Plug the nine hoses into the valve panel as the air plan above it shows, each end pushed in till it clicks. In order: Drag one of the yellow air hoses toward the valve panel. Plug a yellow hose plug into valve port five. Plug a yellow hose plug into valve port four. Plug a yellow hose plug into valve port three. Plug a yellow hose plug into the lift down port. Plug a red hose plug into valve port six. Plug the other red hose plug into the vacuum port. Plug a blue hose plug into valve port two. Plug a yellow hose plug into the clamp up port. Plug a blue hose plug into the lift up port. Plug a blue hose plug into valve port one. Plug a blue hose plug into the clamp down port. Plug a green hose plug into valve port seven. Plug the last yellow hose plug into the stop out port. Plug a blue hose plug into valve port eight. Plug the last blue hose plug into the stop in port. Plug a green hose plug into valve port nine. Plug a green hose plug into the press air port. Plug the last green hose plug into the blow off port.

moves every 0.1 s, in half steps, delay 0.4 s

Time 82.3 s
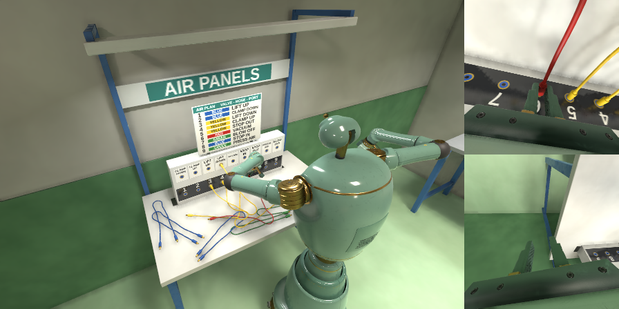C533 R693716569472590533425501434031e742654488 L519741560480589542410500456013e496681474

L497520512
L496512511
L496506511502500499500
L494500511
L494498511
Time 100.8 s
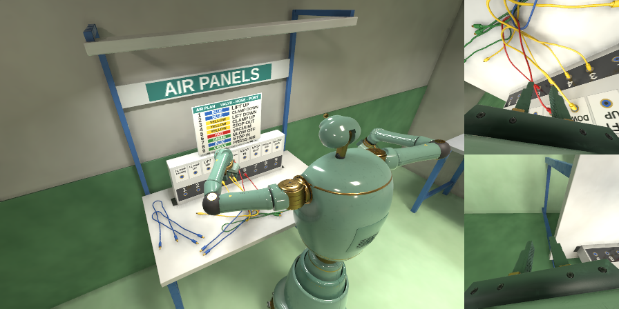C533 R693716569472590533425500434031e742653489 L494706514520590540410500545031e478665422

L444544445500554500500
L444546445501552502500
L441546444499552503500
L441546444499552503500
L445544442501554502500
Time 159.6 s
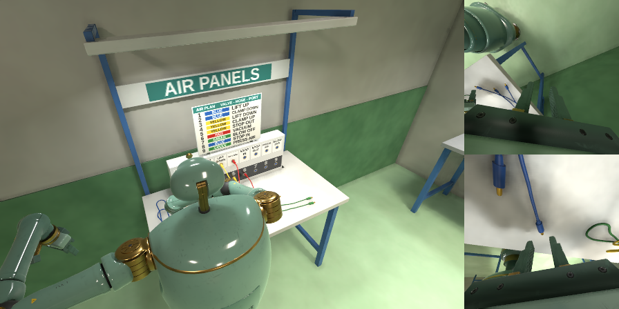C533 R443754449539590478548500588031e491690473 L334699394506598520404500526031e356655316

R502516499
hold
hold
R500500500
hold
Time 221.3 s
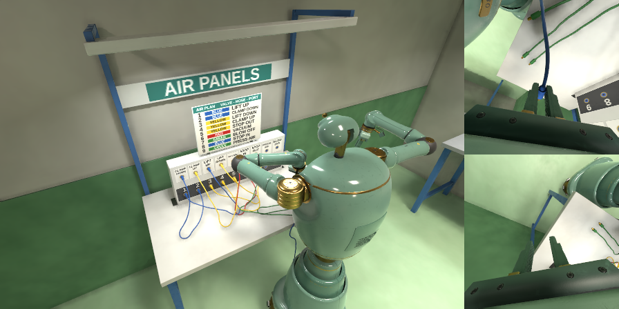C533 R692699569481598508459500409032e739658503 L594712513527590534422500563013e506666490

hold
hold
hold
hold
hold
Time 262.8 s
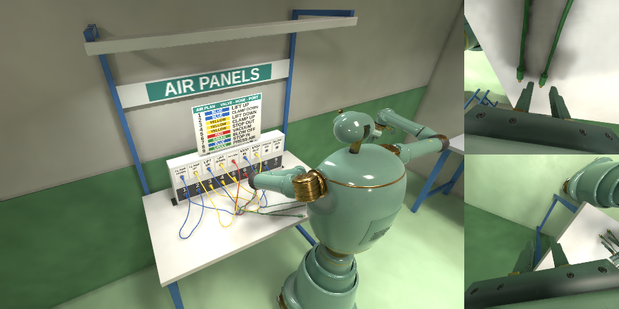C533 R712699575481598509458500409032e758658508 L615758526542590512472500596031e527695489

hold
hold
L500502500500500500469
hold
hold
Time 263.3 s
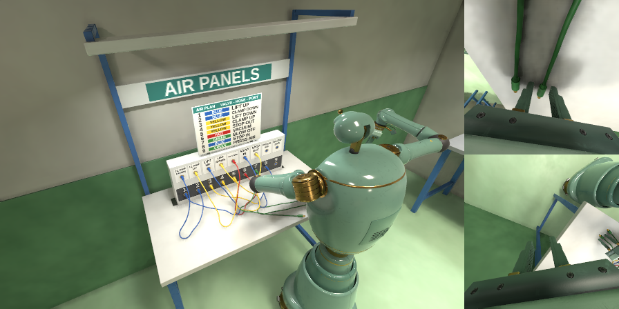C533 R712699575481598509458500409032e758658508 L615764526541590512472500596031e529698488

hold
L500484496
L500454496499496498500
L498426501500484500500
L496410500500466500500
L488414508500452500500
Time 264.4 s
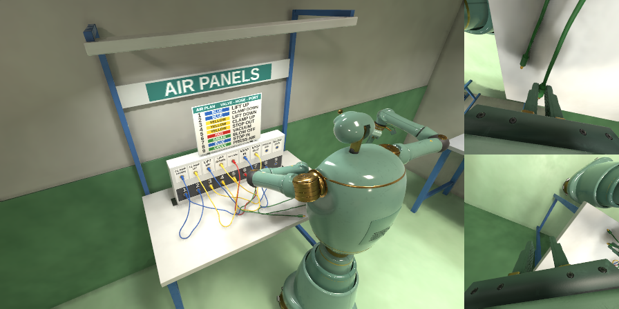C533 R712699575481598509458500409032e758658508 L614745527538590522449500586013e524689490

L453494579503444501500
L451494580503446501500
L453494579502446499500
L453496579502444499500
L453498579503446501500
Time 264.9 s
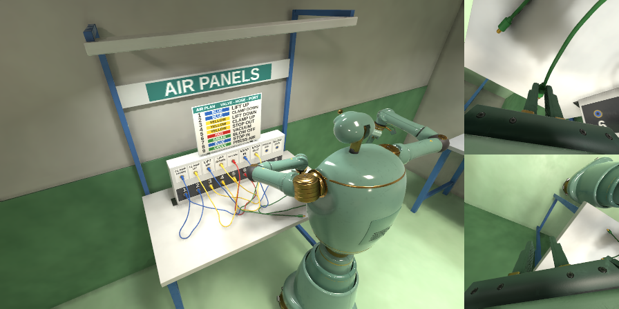C533 R712699575481598509458500409032e758658508 L604738544521590538413500549013e525683494

L453500579501446502500
L452504577501446502500
L453512575503446501500
L457516570503458501500
L466516560503478501500
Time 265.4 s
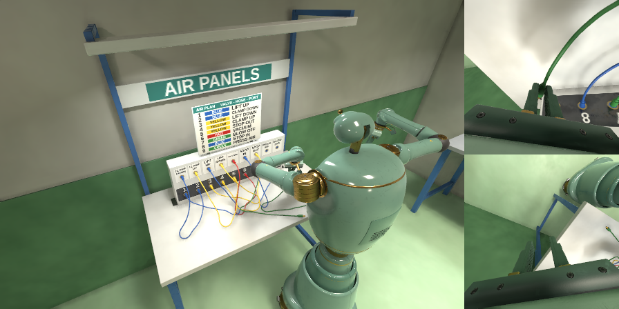C533 R712699575481598509458500409032e758658508 L590737566499590544400501498013e532681499

L478512539503492501500
hold
L499500503
L500500500500500500500
hold
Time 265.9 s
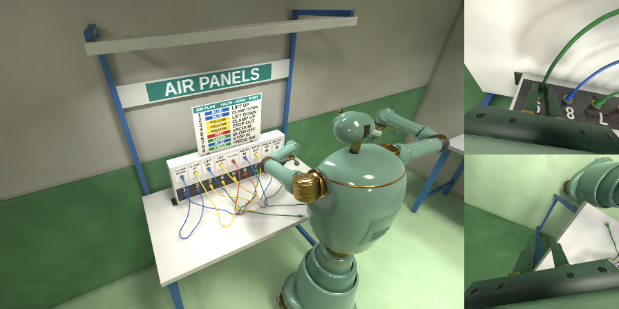C533 R712699575481598509458500409032e758658508 L578740586481590540410500457013e545681506

hold
L501512502
L500524504497500499500
L498526505
L497522508497502499500
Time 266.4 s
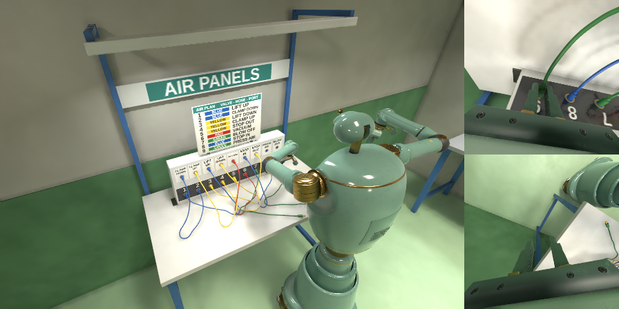C533 R712699575481598509458500409032e758658508 L577741588481589540410500456013e547682507

L495512509
L497504508
L495500509
L494498511
L495498513
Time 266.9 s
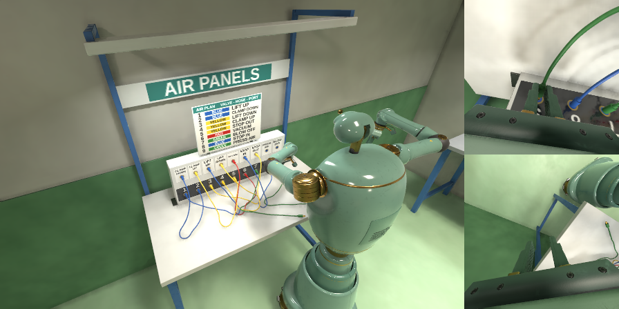C533 R712699575481598509458500409032e758658508 L577747590481590538410500457013e550684507

L494498511
L493498514502500499500
L492498517
L492498517
L491498519
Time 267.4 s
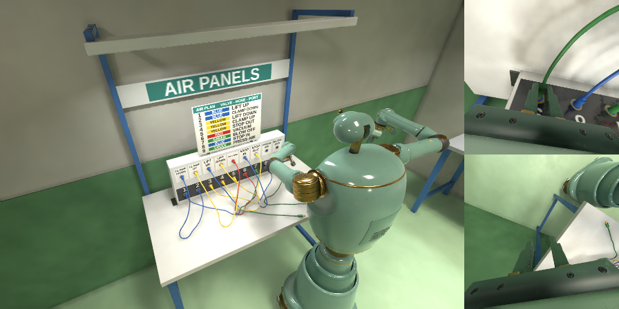C533 R712699575481598509458500409032e758658509 L575747593481591538410499457013e553684508

L492498517
hold
hold
L499498503
L503500497
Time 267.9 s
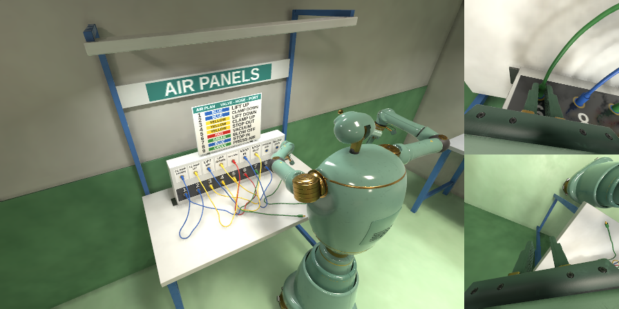C533 R712698575481598509458500409032e758658508 L574747595482591537410500457013e557684509

L504498494
hold
L505498496
hold
L505498496499500498518
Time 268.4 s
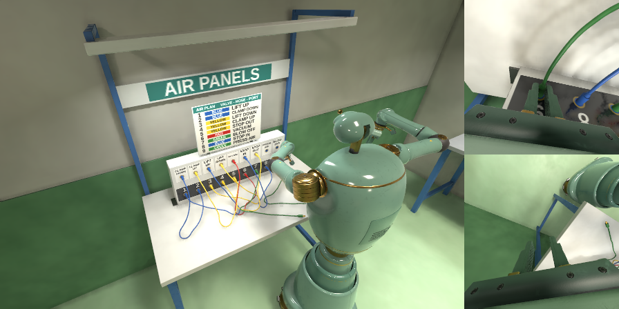C533 R712699575481598509458500409032e758658509 L574747595481591538410500457013e555684509

hold
hold
hold
L501496497
L507472486
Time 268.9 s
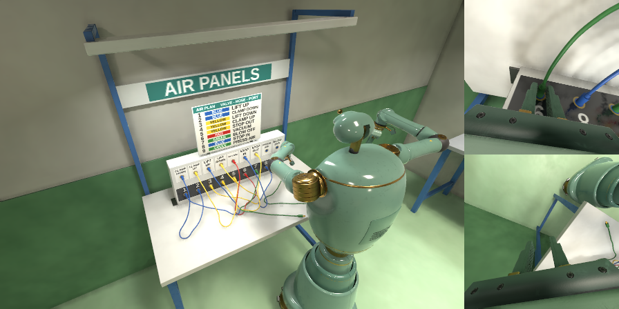C533 R712699575481598509458500409032e758658509 L575747595482590539410500457032e555684508

L515446471500506500500e458476495
L531446453498522501500e444476488
L549460435498540501500e438486480
L557476428500550500500
L556488426500554500500
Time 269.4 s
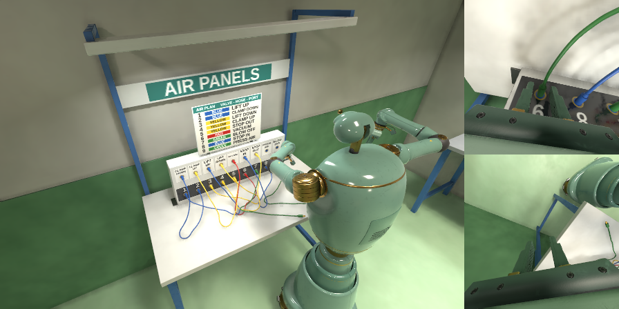C533 R712699575481598509458500409032e758658508 L576745593482591539410501457031e552683508

L557496423498556501500
L557498423497556499500
L557500423497558499500
L555500424497558499500
L555498424499556498500
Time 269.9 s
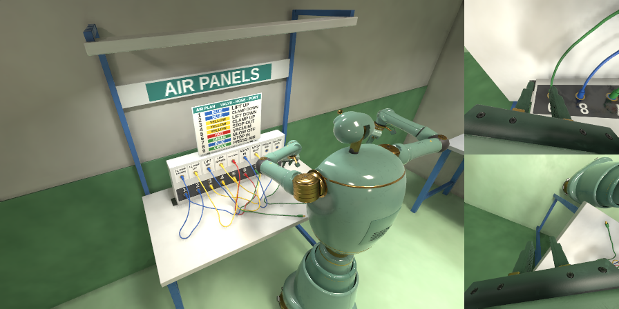C533 R712699575481598509458500409032e758658509 L588735577497590544400500493031e537681503

L554500422500556500500
L554500422498556501500
L556500421497556499500
L554504422499556498500
L553508425499556498500
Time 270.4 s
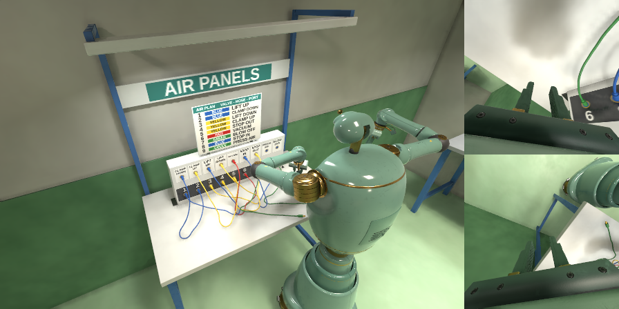C533 R712699575481598509458500409032e758658509 L603734556519590539411500545031e530683497

L553512425497558499500
L552518427497556499500
L548528432499554498500
L545534435499552498500
L537528448500542500500
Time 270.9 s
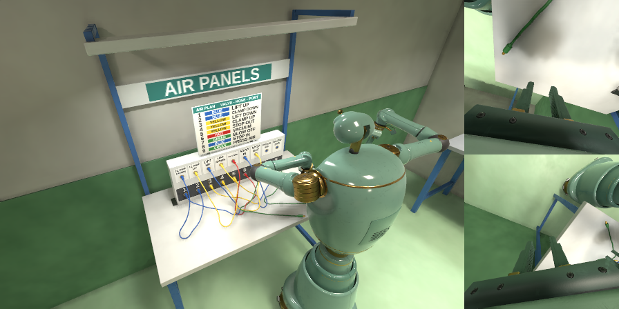C533 R712699575481598509458500409032e758658509 L618735535536590524446499584031e530686496

L527520463500530500500
L513512481500516500500
hold
hold
hold
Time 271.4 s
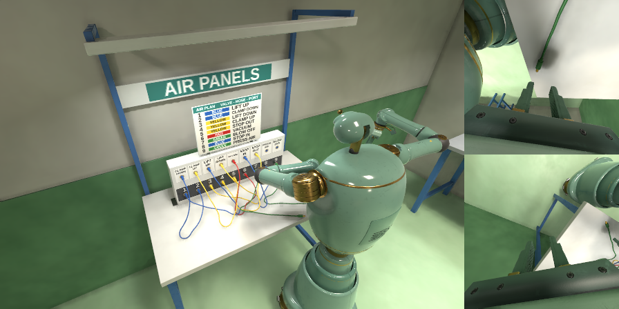C533 R712699575481598509458500409032e758658509 L631742517543590503493500600031e537692498

L497522499
L496546500499498498500
L496554500
L496550500
L497546499
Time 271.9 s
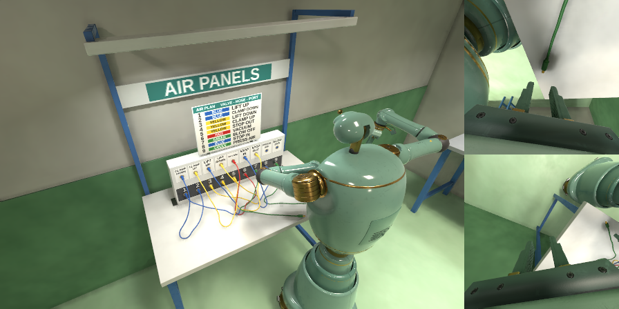C533 R712699575481598509458500409032e758658509 L633745514543590501500500600031e538693498

L499540498
L497534499
L499528498
L500516500
hold
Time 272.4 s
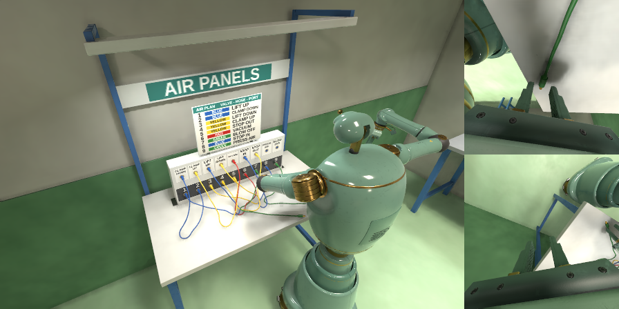C533 R712699575481598509458500409032e758658509 L632759514544590500499500600031e538702493

hold
L500500500500500500469
hold
hold
hold
L500494500
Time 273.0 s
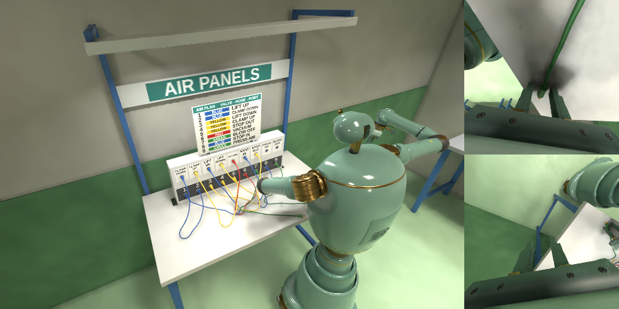C533 R712699575481598509458500409032e758658509 L632764514544590500499500600031e539705491

L497466503500496500500
L494436511500490500500
L483426534500474500500
L472424559499456498500
L466426571499448498500
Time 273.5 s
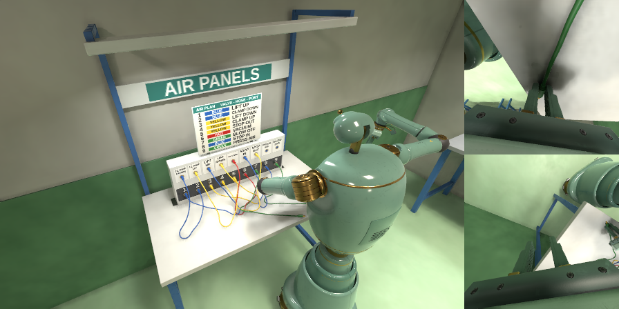C533 R712699575481598509458500409032e758658509 L632763514544590500499500600013e539705491

L464428574500446500500
L462428575501444502500
L459432574503444501500e491456513
L452436568502444499500
L443440564502442499500
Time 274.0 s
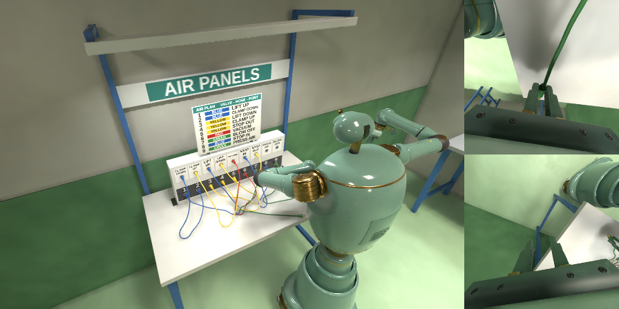C533 R712699575481598509458500409032e758658509 L626744526543589513469501595013e534693495

L434446557502442499500
L427450551500444500500
L418454547501444502500
L412458543501444502500
L405460542503444501500
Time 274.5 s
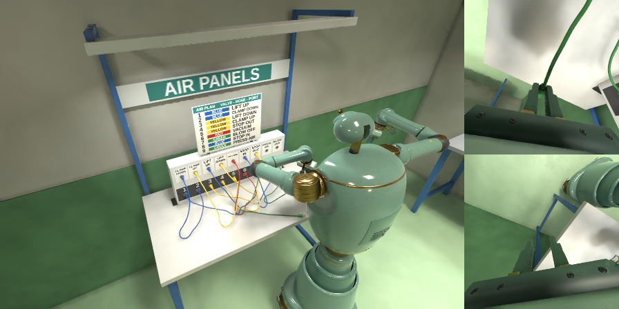C533 R712699575481598509458500409032e758658509 L613725546530589534424501565013e530680499

L404464540503444501500
L405466542501444502500
L407470543500444500500
L408478544501446502500
L412486547501450502500
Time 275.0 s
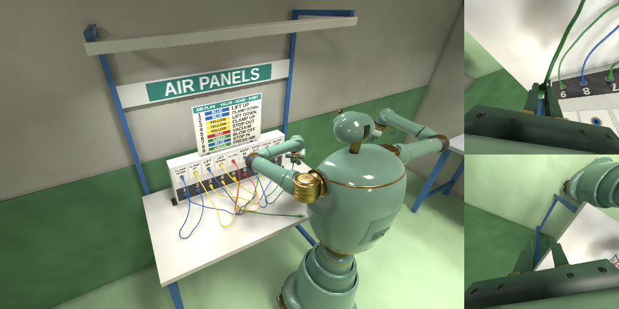C533 R712699575481598509458500409032e758658509 L590713560508589546401501516013e523667496

L435492550501466502500
L461498544503484501500
L481500526
L495500509500500500500
hold
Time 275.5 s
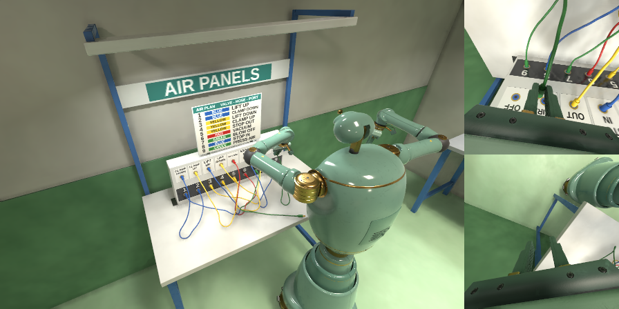C533 R712699575481598509458500409032e758658508 L564706572484589543407501464013e522659496

hold
hold
hold
hold
hold
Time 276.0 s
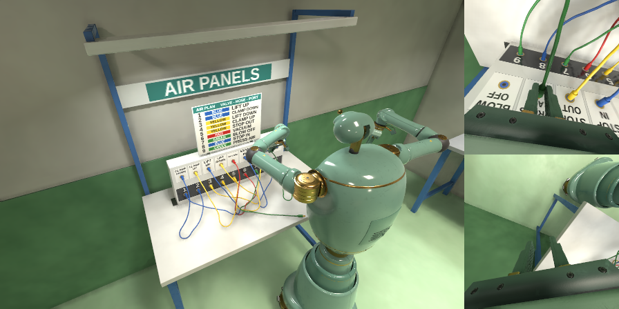C533 R712699575481598509458500409032e758658509 L558706579480588542410500457013e525659498

hold
hold
hold
hold
hold
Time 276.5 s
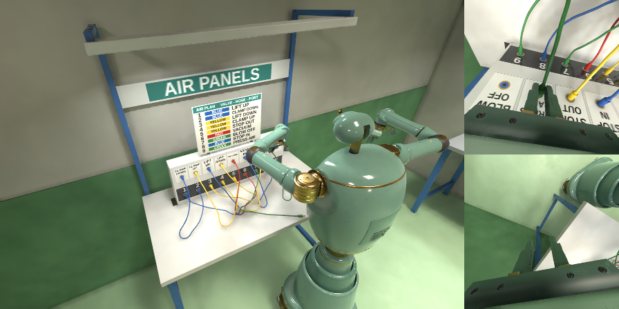C533 R712699575481598509458500409032e758658509 L558706579480588542410500457013e525659498

hold
hold
hold
hold
hold
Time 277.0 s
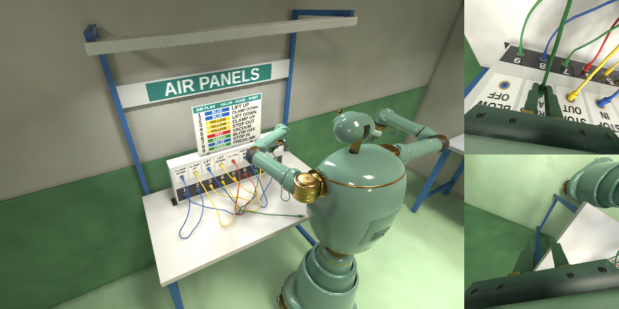C533 R712699575481598509458500409032e758658509 L558706579480588542410500457013e525659498

hold
hold
L501514502
L500528504
L496526506499500498500
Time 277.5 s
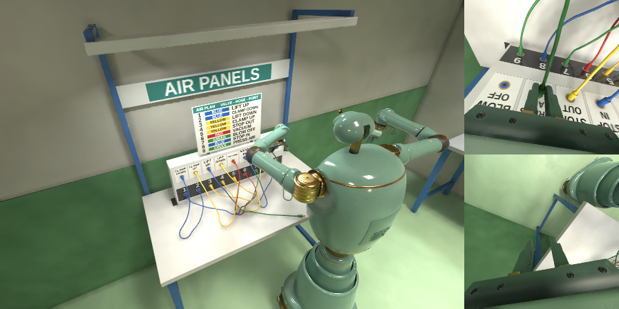C533 R712699575481598509458500409032e758658509 L558706579480588542410500457013e525659498

L495518509
L495508509
L496502511500498500500
L495498513
L493498514
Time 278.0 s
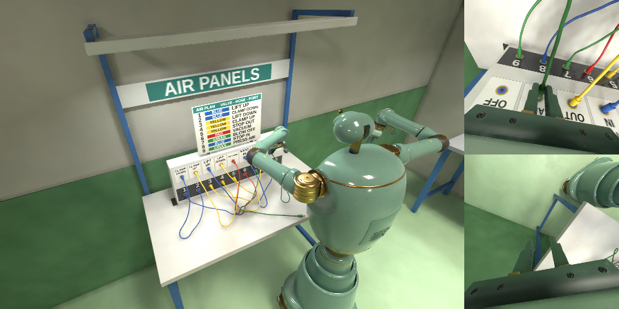C533 R712699575481598509458500409032e758658509 L558711580481589542410501457013e525662498

L493498514
L492498517
L490498518
L491498519
L490498518
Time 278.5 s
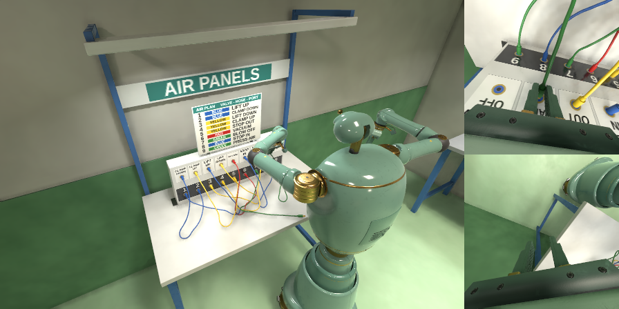C533 R712699575481598509458500409032e758658509 L556712583481589541410501456013e527663500

L494498511
hold
hold
hold
L499498503
